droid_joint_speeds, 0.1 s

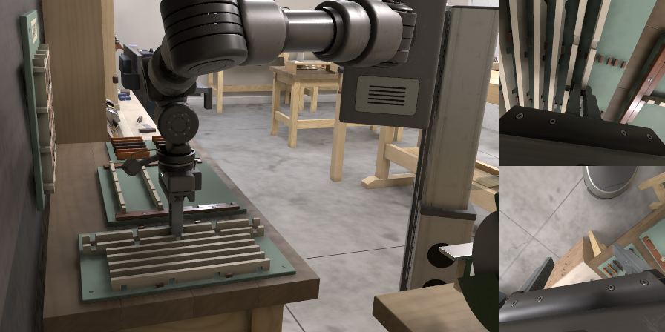R joints -24 136 26 128 -58 28 156, 400 -382 264, 0 0 -100, 0 100 0, 110. L joints 95 56 -117 121 -68 -9 3, 411 372 23, 1 0 -100, 51 -86 1, 7. Torso joints 793. Camera 101 1230 437, 19 -93 -30, -98 -21 4

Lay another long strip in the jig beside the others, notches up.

[-0.03, 0.01, 0.00, -0.04, 0.01, 0.00, -0.02, 0.00, 0.20, -0.34, 0.13, 0.05, -0.21, 0.33, -0.28, 1.00, 0.000]
